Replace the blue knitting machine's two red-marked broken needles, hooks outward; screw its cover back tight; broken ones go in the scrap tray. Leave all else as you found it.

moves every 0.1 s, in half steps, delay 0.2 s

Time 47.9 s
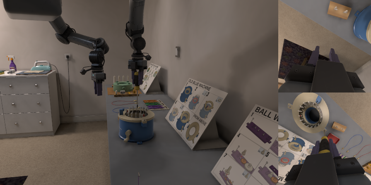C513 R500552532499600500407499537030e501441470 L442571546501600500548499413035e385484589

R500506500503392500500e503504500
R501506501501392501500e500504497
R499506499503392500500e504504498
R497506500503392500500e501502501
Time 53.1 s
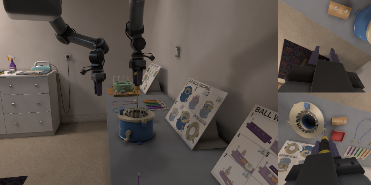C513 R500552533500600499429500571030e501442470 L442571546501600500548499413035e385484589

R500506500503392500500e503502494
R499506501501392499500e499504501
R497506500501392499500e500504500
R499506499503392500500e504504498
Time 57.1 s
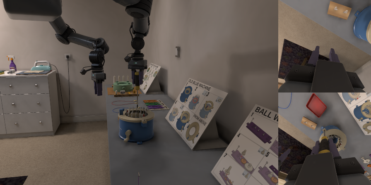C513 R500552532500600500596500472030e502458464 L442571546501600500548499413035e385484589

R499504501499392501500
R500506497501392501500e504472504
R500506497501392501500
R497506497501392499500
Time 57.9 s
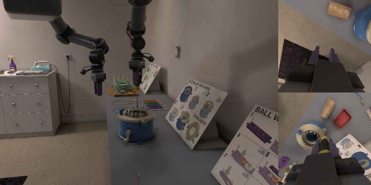C513 R500552533499600500523500597030e502446468 L442571546501600500548500413035e385484589

R499506499501392499500e495482506
R500506500501392499500e497496500
R500506500501392499500e499502501
R499506501501392499500e500506497
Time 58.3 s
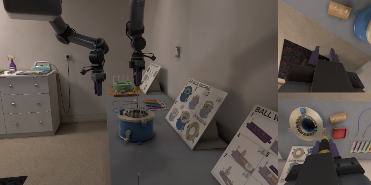C513 R500552532499600500445500584030e501441470 L442571546501600500548499413035e385484589

R501506499503392500500e504506496
R500506500503392500500e501500496
R500506500503394500500e501500496
R497506503501392499500e499506499
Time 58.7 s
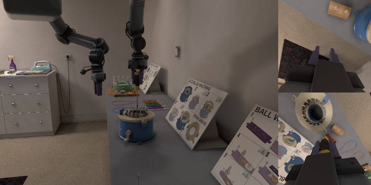C513 R500552532499600500401499517030e501441470 L442571546501600500548499413035e385484589

R499506501503392500500e501504499
R497506500503392500500e503500494
R497506500503392500500e504504496
R499506501501392501500e500502497
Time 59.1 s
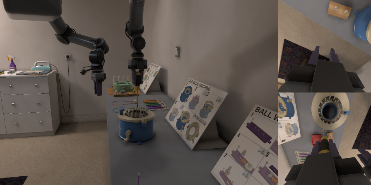C513 R500552532500600499420500440030e501441471 L442571546501600500548499413035e385484589

R499504501501402501500
R499498501501454501500
R499492501501514501500
R499490501501562501500
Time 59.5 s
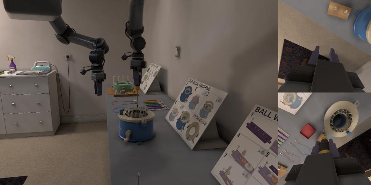C513 R500552532500600499469500405030e500440471 L442571546501600500548499413035e385484589

R500496500501594501500
R500500500500606500500
R501500499500608500500
R500500500500608500500
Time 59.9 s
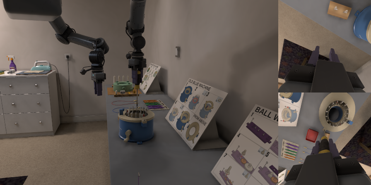C513 R500551532499600500419500442030e503444468 L442571546501600500548499413035e385484589

R500500497500608500500
R501500501499608501500
R501500501499608501500
R499500499500608500500
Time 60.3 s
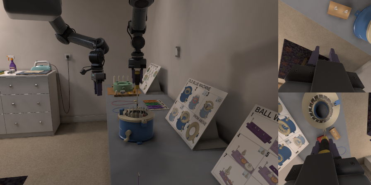C513 R500551532499600500402499521030e503451465 L442571546501600500548499413035e385484589

R497500500499608499500
R501500501499608501500e496518499
R500500503500608500500e499508499
R500500500499608499500e498504496
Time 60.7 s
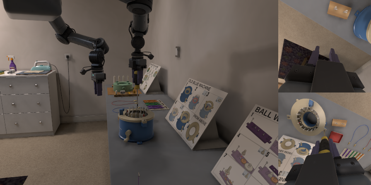C513 R500551533499600500450499587030e503457464 L442571546501600500548500413035e385484589

R499500499500608500500e500502500
R500500500500608500500e500504497
R503500500499608501500e500500497
R500500500499608501500e500494503
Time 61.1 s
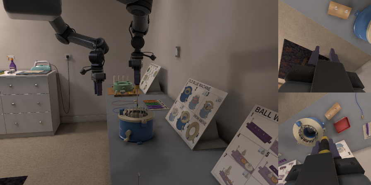C513 R500551532500600500531500595030e503458463 L442571546501600500548499413035e385484589

R500498500500608500500e501500499
R500498500500608500500e500500500
R500500500499608501500e499498501
R499500501500608500500e499502501
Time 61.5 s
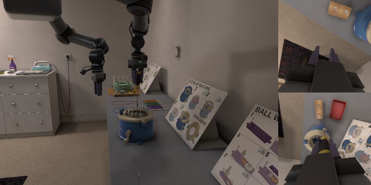C513 R500551532500600500591500540030e503458463 L442571546501600500548499413035e385484589

R499502499500604500500e501502499
R499506499500578500500
R500512500500548500500
R499510501499524501500
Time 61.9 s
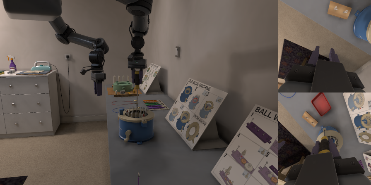C513 R500551532500600501595500468030e503458463 L442571546501600500548499413035e385484589

hold
hold
hold
R497506497501454501500e506486500
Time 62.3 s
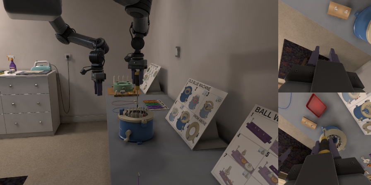C513 R500552533500600500591500458030e502459464 L442571546501600500548499413035e385484589

R497506497501408501500
R500506500500394503500
R497506497500392500500
R496506496501392499500
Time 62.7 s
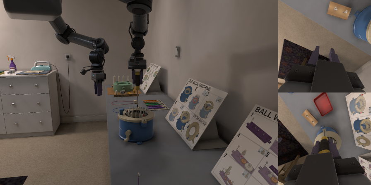C513 R500552533499600500599501511030e503455465 L442571546501600500548499413035e385484589

R499506499500392500500e499470510
R500506500499392501500
R500506500500392500500
R499506499501392499500
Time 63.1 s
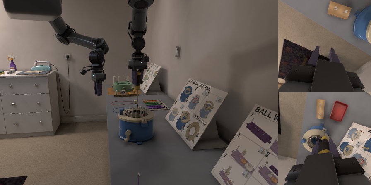C513 R500552533499600500560501580030e503449467 L442571546501600500548500412035e385485589

R499506499501392499500
R499506499501390499500
R499506499501390499500
R499506499501392499500e496490502
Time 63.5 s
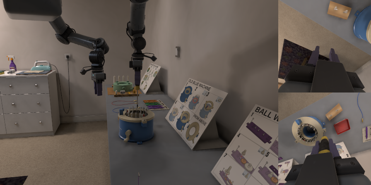C513 R500552533499600500483500598030e501443470 L442571546501600500548499413035e385484589

R500506500501392499500e500506497
R499506501501392499500e501506496
R500506500503392500500e503500497 Le503498500
R500506500503392500500e501502496
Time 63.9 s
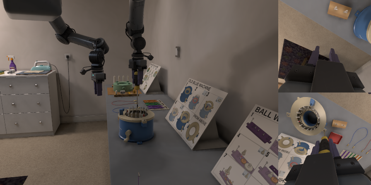C513 R500552533499600499417500555030e501442471 L442571546501600500548499413035e385485589

R500506500503392500500e501500496
R500506500503392500500e503502494
R499506501503392500500e503506494
R499506501503392500500e503504494
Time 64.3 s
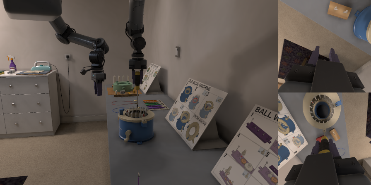C513 R500552532499600499403499476030e501441470 L442571546501600500548499413035e385484589

R497506500503392500500e503502500
R497506500503392500500e503500497
R499504501501404501500
R499498501501456501500
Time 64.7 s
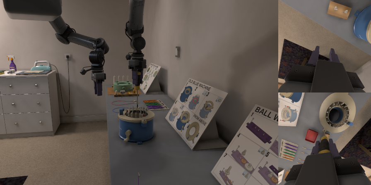C513 R500552532500600500451500413030e501441470 L442571546501600500548499413035e385484589

R499492501501514501500
R499490501501562501500
R500496500501594501500
R499500499500606500500
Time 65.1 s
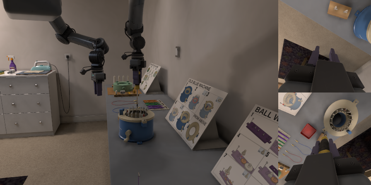C513 R500550533500600500449500414030e502441470 L442571546501600500548499413035e385484589

R499500499500608500500
R500500500500608500500
R503500500499608501500e501524493
R501500501499608501500
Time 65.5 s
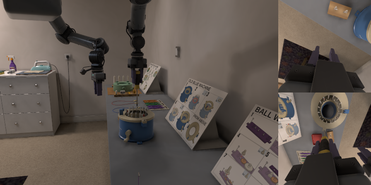C513 R500550532500600501402500480030e503448466 L442571546501600500548499413035e385484589

R500500500500608500500
R499500499500608500500
R500500500500608500500
R501500501499608501500
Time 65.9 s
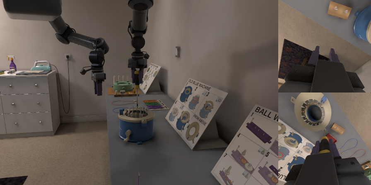C513 R500550532499600501419499559030e504454464 L442571546501600500548499413035e385484589

R501500499499608501500e499512499
R499500501499608499500
R499498501499608499500e497500503
R499500501499608501500e499496501
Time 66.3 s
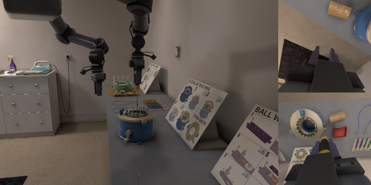C513 R500550532500600500490500600030e503458464 L442571546501600500548499413035e385484589

R501500501500608500500e500498500
R499500499500608500500e501500499
R499498499500608500500e501498499
R503500500499608501500e500498500
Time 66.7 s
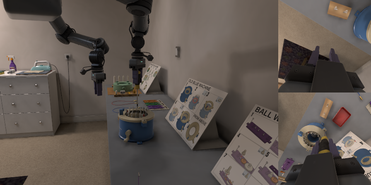C513 R500551532500600500567500574030e503457464 L442571546501600500548499413035e385484589

R501500501499608501500e499498501
R500500500500608500500e500502500
R500500500500604500500e501500499
R499508499500578500500
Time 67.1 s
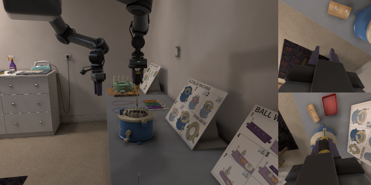C513 R500550532500600500600500500030e503457464 L442571546501600500548499413035e385484589

R500512500500548500500
R499510499500524500500
hold
hold
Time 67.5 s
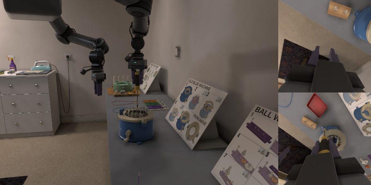C513 R500552532500600500591500459030e502459463 L442571546501600500548499413035e385484589

R500504500500454503500e502486504
R499504501499408501500
R497504500500394500500
R494504497501394499500
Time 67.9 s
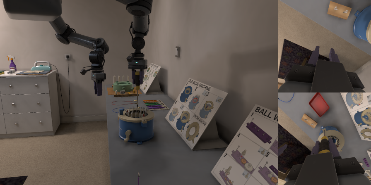C513 R500552533499600500600501491030e502456465 L442571546501600500548499413035e385484589

R500506497501392501500e503472506
R499506499500392500500
R499506499500392500500
R497506497501392499500
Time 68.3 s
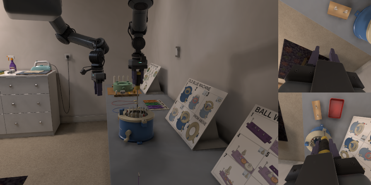C513 R500552533499600500575500566030e503450466 L442571546501600500548499413035e385484589

R497506497501392499500
R499506499501392499500e492464517
R500506500500392500500
R497506500500392497500e492488509
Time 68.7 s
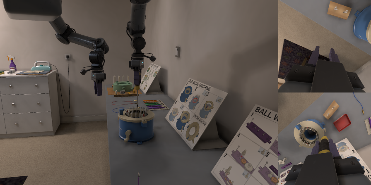C513 R500552532499600500503500600030e502443469 L442571546501600500548499413035e385484589

R497506497503392497500e501502501
R500506500501392499500e500504497
R501506501500392500500e497504500
R499506501501392499500e500506497
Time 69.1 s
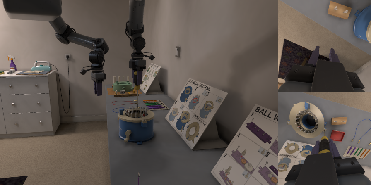C513 R500552532499600500429500570030e501441470 L442571546501600500548499413035e385484589

R500506500503392500500e503504494
R500506500503392500500e501498496
R500506500503392500500e501498496
R499506501503392500500e503506494
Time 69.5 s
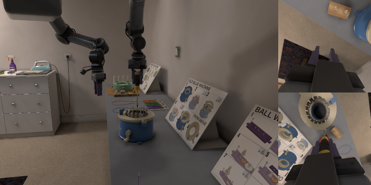C513 R500552532499600499400499497030e501441470 L442571546501600500548499413035e385484589

R499506501503392500500e503504494
R497506500503392500500e503500494
R497506500503392500500e501496499
R499504501501402501500
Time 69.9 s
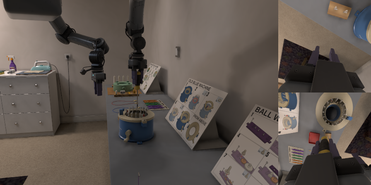C513 R500552532500600499434500425030e501441470 L442571546501600500548499413035e385484589

R499498501501454501500
R499492501501514501500
R499490501501564501500
R500496500501594501500
